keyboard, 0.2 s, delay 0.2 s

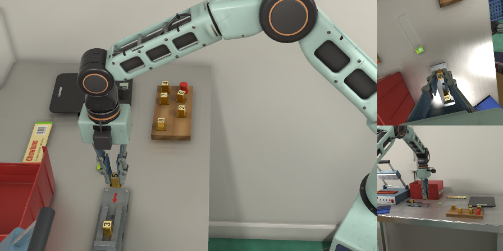R -168 851 752, 1 100 0, 100 -1 -7, 17. Camera 1829, -1 68 73, 100 1 0

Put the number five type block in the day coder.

> f4 s1 x8
